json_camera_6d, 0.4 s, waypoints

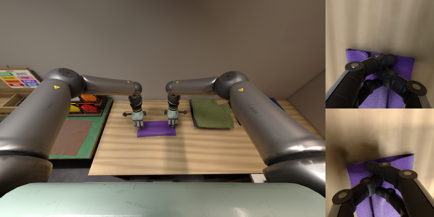R 67 115 793, 0 79 61, 5 61 -79, 1, tips 0 -6 144, 23 -10 140, 0 12 148, -23 -3 143. L -165 125 784, -1 80 61, -5 -61 79, 0, tips 0 3 142, 23 13 140, 0 -13 148, -23 2 144. Base. Head 0 52. Camera 1492, 0 -61 -79
{"right": {"position": [0.067, 0.115, 0.793], "rotation": [0.999, -0.032, 0.039, 0.050, 0.608, -0.793], "gripper": 0.001, "thumb": [0.000, -0.006, 0.144], "index": [0.023, -0.010, 0.140], "middle": [0.000, 0.012, 0.148], "ring": [-0.023, -0.003, 0.143]}, "left": {"position": [-0.165, 0.125, 0.784], "rotation": [-0.999, 0.022, -0.045, -0.049, -0.606, 0.794], "gripper": 0.000, "thumb": [0.000, 0.003, 0.142], "index": [0.023, 0.013, 0.140], "middle": [0.000, -0.013, 0.148], "ring": [-0.023, 0.002, 0.144]}, "base": [0.000, 0.000, 0.000], "head": [0.001, 0.908]}

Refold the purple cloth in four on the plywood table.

{"right": {"position": [0.068, 0.115, 0.794], "rotation": [0.999, -0.031, 0.037, 0.048, 0.608, -0.792], "gripper": 0.034, "thumb": [0.000, -0.030, 0.145], "index": [0.023, 0.025, 0.146], "middle": [0.000, 0.027, 0.147], "ring": [-0.023, 0.027, 0.147]}, "left": {"position": [-0.166, 0.126, 0.785], "rotation": [-0.999, 0.023, -0.046, -0.051, -0.606, 0.794], "gripper": 0.035, "thumb": [0.000, 0.030, 0.145], "index": [0.023, -0.029, 0.147], "middle": [0.000, -0.030, 0.147], "ring": [-0.023, -0.025, 0.147]}, "base": [0.000, 0.000, 0.000], "head": [0.001, 0.908]}
